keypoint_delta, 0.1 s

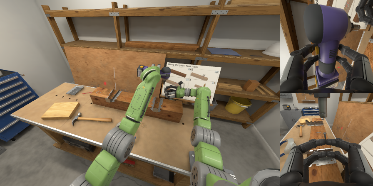R 194 463 601, -86 28 43, 44 -4 90, 0, tips 18 -8 131, 18 6 130, -18 6 130, -18 -6 130. L 113 307 622, 26 34 90, -6 94 -34, 44, tips 19 36 146, 18 -24 145, -18 -25 146, -18 31 145. Base. Camera 705, 0 62 78, 100 1 0

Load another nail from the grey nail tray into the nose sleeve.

R497500501500500500500500500t500504498i500493495m500493496r500507496 L496498501502486504500513494t500471491i499533486m499535485r499456479 B500500500
